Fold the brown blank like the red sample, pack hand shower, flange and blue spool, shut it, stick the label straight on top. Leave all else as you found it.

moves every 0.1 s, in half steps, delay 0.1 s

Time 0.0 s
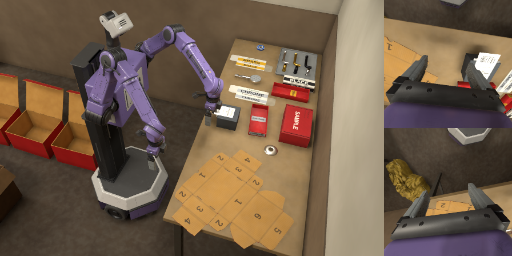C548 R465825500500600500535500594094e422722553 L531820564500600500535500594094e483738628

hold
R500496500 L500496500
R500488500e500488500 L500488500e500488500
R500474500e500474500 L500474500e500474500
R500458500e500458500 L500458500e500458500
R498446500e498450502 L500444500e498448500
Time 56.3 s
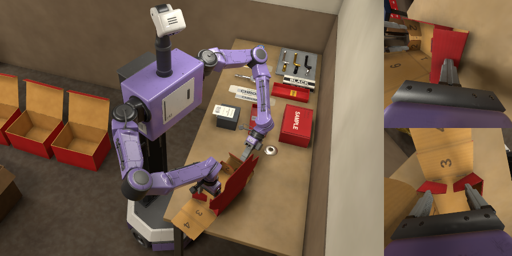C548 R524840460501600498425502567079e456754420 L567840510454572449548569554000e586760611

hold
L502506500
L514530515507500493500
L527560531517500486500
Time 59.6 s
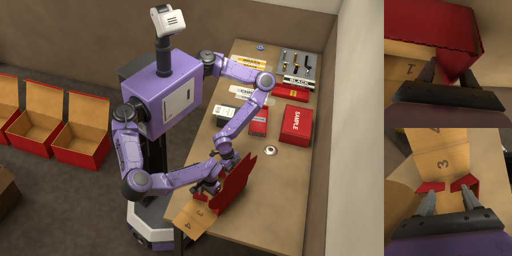C548 R523840460500600500425500566062e456755421 L560851493539585465566500575056e590761564

hold
hold
hold
R502502496500500500500
hold
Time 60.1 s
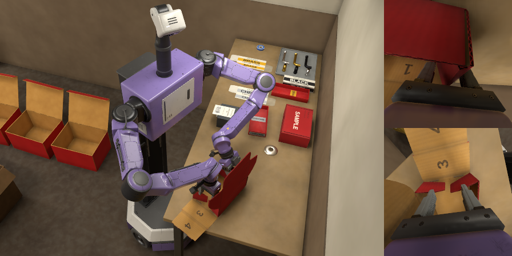C548 R523840460500600500425500566062e456755421 L561851494541584463567500575056e590763565

hold
hold
hold
R500500500
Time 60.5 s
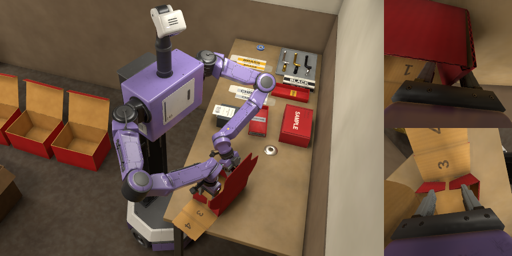C548 R523840460500600500425500566062e456755420 L561851493541584464567500575056e590763565

hold
hold
hold
R500500500
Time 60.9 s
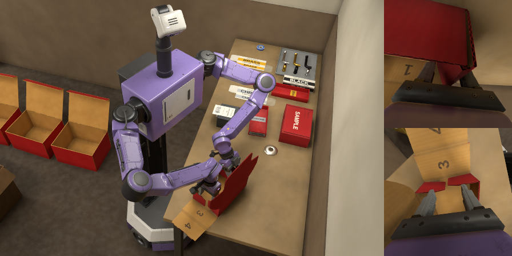C548 R523840460500600500425500566062e455755420 L561851493540584464567500575056e590763565

hold
hold
hold
R500502500500500500509 L500502500500500500460
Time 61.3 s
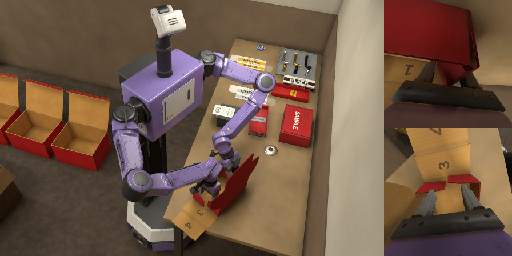C548 R523840460500600500425500566062e455755420 L561851493541584464567500575056e590763565

L500502502500500500460
R500502500 L500504502500500500460
L500504500502500500490
L500504498502500500493
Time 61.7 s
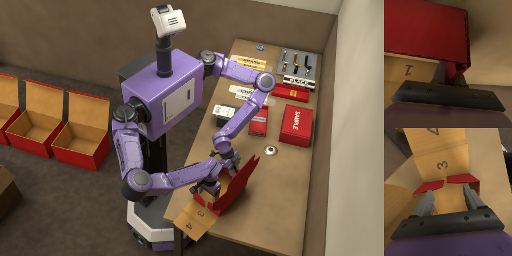C548 R523840460500600499425500566071e455754420 L562851494540584463566501575014e590763566

L498504498500502500493
L498506498500502500493
hold
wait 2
R498506498502500500497 L498510498500502500507
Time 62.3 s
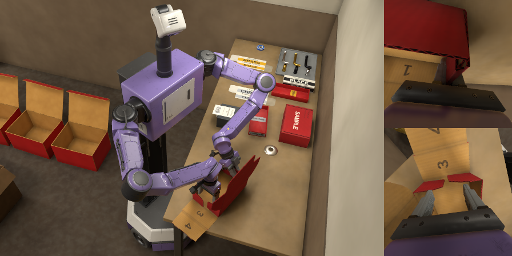C548 R523840460500600499425500566071e455754420 L562851494541584464566500575013e590763565

R494506497502506500500 L498514498
R483492488499534494497 L500518498
R473474477497566490500e451482489 L500522498
R468456465495592486497e438472488 L500522498
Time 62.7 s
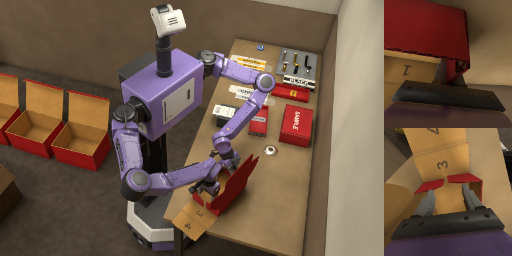C548 R522840460501600500428501570065e454754420 L561852494541584464566500575014e589763565

R470450461494604484500e437472490 L500522498
R482456460498606480497e437474492 L500526498
R494464460500608476500e443484496 L500530498
R502468462503606472497e452488499 L502532498
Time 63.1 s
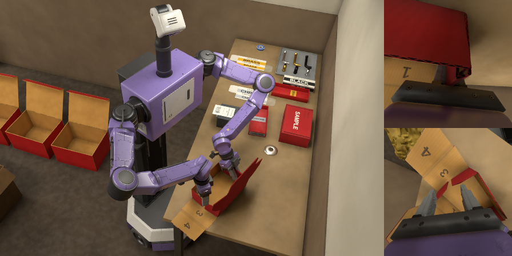C548 R517832454509599494477508597059e443750418 L561853494540584465566500575014e589764565

R508470461503606470500e458492502 L502534498
R510472459503606470497e470494501
R512472461503600472500e478498502 L502532498498500496507
R511482471502572480497e488496499
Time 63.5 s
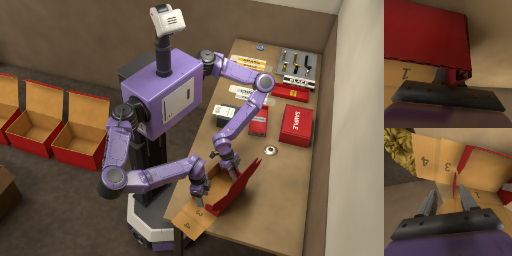C548 R517826448520597486540505592053e436748418 L561854494539585465566500575014e589763565

L504530498
R503500492502512496497 L504528498495500494500
R504502496500502500500
R504502496500500500497
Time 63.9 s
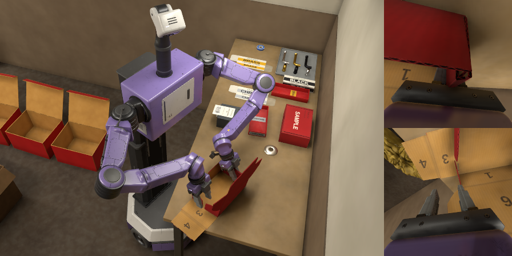C548 R518824445523595480567500575047e434747418 L561854494538586466566500575014e589763565

hold
R504502496500500500497
hold
R502502496500500502497
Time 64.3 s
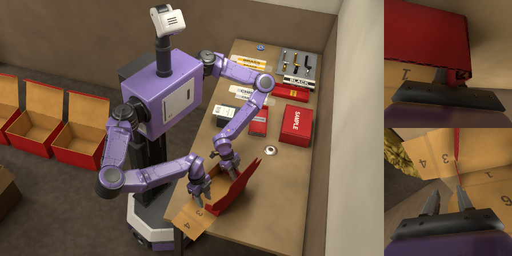C548 R518824444523595479567500574041e434747418 L561854494538586466566500575014e589763565

hold
R504502498502500502497
R504502498502500500500
R504502498502500500497
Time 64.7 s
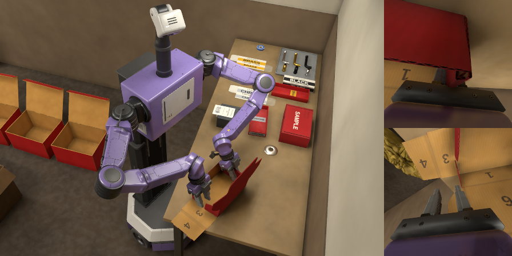C548 R518824444523595479567500574035e434747418 L561854494538586466566500575014e589763565

R502502498500500500500
R502502498500500500497
hold
R504502496500500500497
